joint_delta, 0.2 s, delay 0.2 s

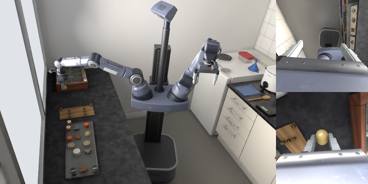R joints 85 47 -31 43 27 75 -18, -2 -800 143, 0 1 -100, -100 -4 0, 37. L joints -19 15 3 60 -21 111 15, 427 207 517, 0 0 -100, 0 -100 0, 110. Torso joints 564. Base. Camera 1664 -200 1248, -83 1 -56, -2 100 5

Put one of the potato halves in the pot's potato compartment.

R513508502481502505493499 L500500500501500500500500 B500500500
